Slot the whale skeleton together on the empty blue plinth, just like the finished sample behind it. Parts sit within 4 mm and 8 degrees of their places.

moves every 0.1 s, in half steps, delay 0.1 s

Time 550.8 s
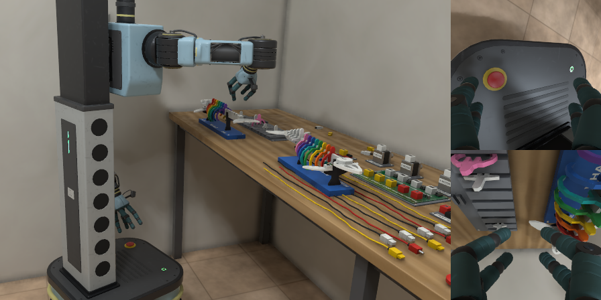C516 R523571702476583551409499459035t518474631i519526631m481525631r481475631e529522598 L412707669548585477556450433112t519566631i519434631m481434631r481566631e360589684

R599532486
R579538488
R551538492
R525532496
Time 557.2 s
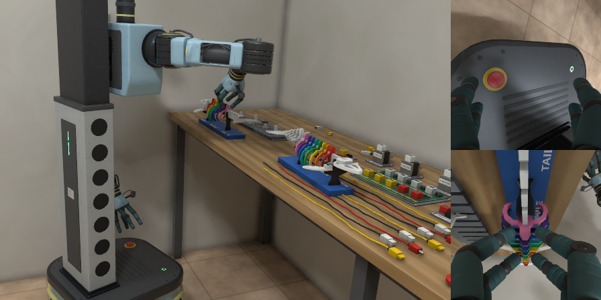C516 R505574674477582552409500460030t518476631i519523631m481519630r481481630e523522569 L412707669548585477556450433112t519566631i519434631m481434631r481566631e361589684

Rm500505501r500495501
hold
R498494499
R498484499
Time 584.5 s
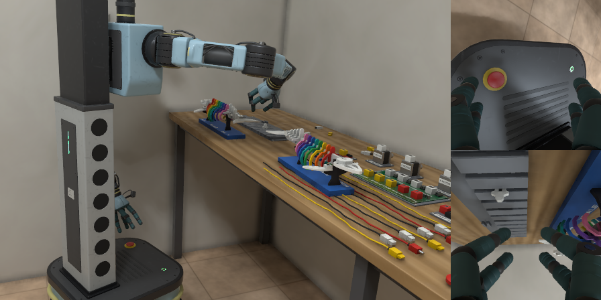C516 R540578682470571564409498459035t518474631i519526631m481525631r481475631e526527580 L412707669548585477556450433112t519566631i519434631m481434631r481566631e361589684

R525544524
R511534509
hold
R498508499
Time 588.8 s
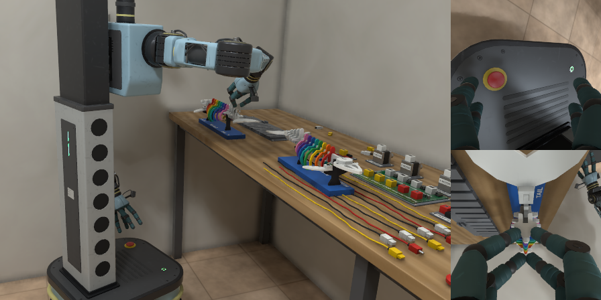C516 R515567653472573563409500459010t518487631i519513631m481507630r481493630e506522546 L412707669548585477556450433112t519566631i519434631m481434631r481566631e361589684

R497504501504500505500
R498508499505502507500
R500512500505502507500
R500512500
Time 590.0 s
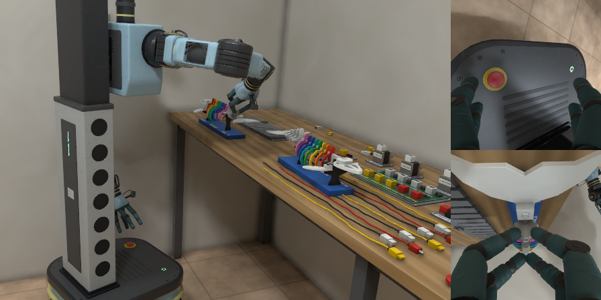C516 R515574653469570565409498459010t518487631i519513631m481507630r481493630e506523546 L412707669548585477556450433112t519566631i519434631m481434631r481566631e361589684

hold
R498504499
hold
hold
hold
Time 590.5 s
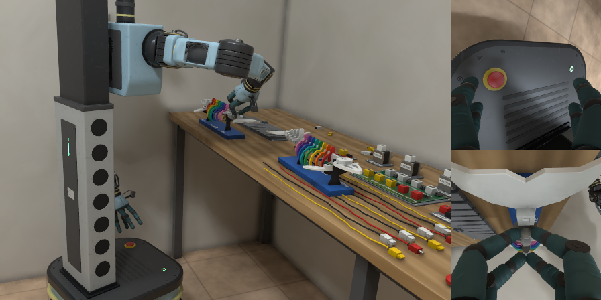C516 R515575653469570565409498459010t518487631i519513631m481507630r481493630e506523546 L412707669548585477556450433112t519566631i519434631m481434631r481566631e361589684

Rt500501500i500497499m500499500r500500499
R497498501t501500500i500501500m500499500r500500499
Rt500498500i500502500m500502500r500498500
Rt500496500i500504500m500505500r500496501
Rt500489500i500510500m500514501r500487501
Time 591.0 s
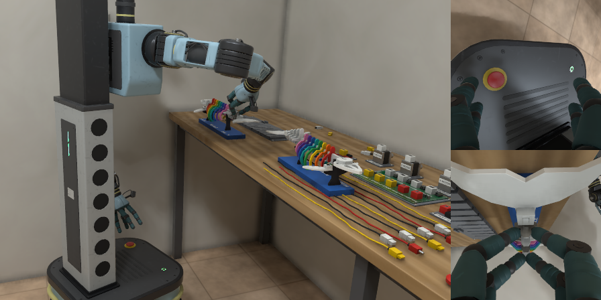C516 R515575653469570565409498459013t518485631i519515631m481509630r481491630e506523546 L412707669548585477556450433112t519566631i519434631m481434631r481566631e361589684

Rt500477500i500522500m500525501r500475501
Rt500474500i500526500m500531501r500469501
hold
Rr500485500
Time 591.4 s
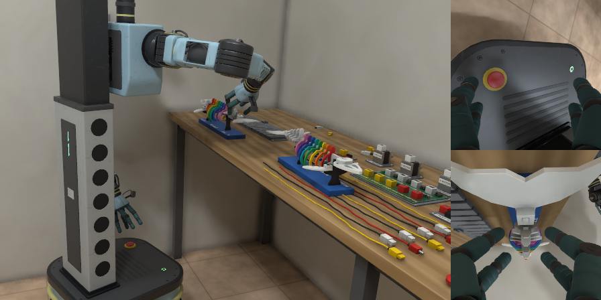C516 R515575653469570565409498459062t518460631i519538632m481536631r481464631e506523546 L412707669548585477556450433112t519566631i519434631m481434631r481566631e361589684

hold
Rm500503500r500497500
hold
R499494502
R497484501r500499500
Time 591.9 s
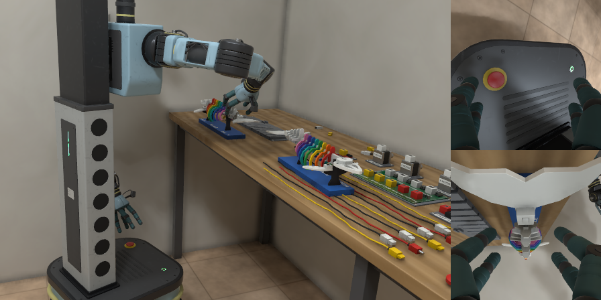C516 R515575653469570565409498459069t518457631i519542631m481542631r481458631e506523546 L412707669548585477556450433112t519566631i519434631m481434631r481566631e361589684

R497462501
R498436499e494502494
R498412499e496504495 Le500500500
R497394501
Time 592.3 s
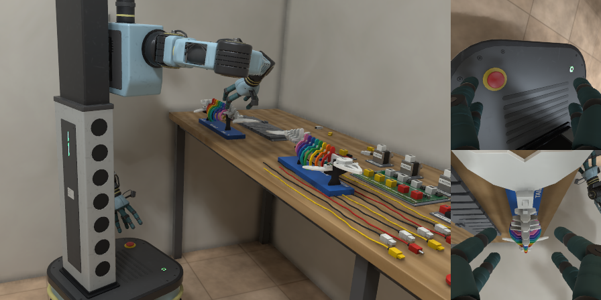C516 R515565652470570565409498460070t518457631i519543631m481543631r481457631e505523545 L412707669548585477556451433112t519566631i519434631m481434631r481566631e360589685

R497392501
R499404502
R499424502
R499446502
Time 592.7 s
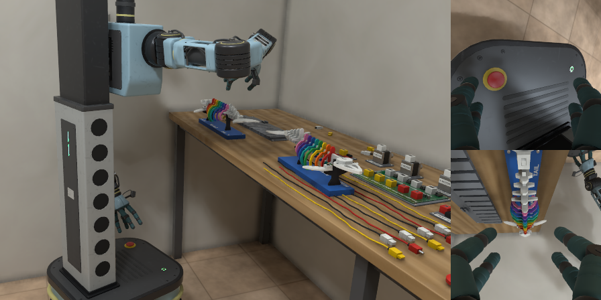C516 R515550652470570565408498460070t518457631i519543631m481543631r481457631e506523546 L412707669548585477556450433112t519566631i519434631m481434631r481566631e361589684

R497468501
R497484501
hold
hold
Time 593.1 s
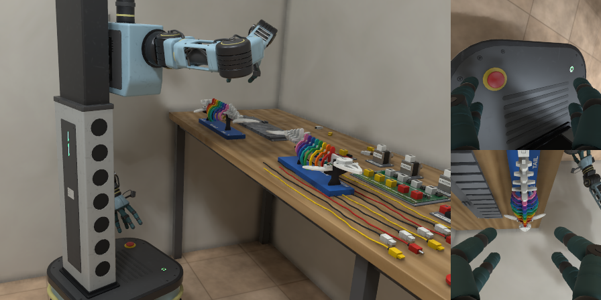C516 R515545653470570565409498459070t518457631i519543631m481543631r481457631e507522546 L412707669548585477556450433112t519566631i519434631m481434631r481566631e361589684

hold
hold
hold
hold
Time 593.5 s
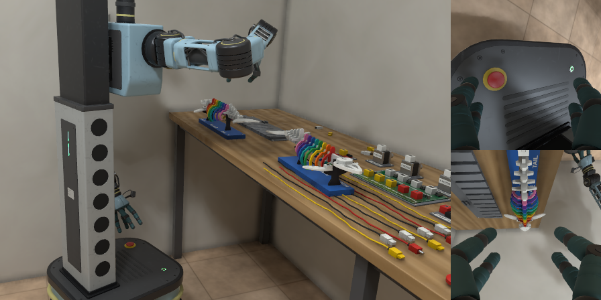C516 R515545653469570565409498459070t518457631i519543631m481543631r481457631e507522547 L412707669548585477556450433112t519566631i519434631m481434631r481566631e361589684

hold
hold
hold
hold
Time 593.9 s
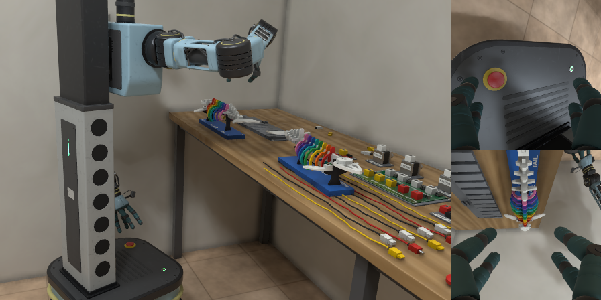C516 R515545653469570565409498459070t518457631i519543631m481543631r481457631e507522547 L412707669548585477556450433112t519566631i519434631m481434631r481566631e361589684

done
